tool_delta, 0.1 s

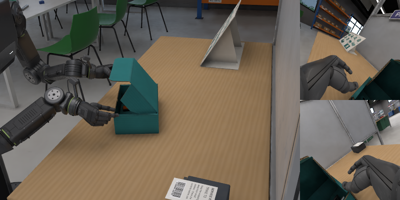R -143 560 945, 88 31 36, 38 0 -93, 13, tips 13 21 105, 13 58 106, 5 36 62, -8 34 56, -18 33 50. L -134 559 1236, 86 31 -41, -43 0 -90, 14, tips 13 -20 105, 13 -58 106, 5 -36 62, -8 -34 55, -18 -33 50. Base. Camera 664, -2 48 88, 100 4 0

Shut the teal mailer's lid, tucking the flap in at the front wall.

R498511496500500500501t500500500i500500500m500500500r500500500l500500500 L499489496500500500501t500500500i500500500m500500500r500500500l500500500 B500500500
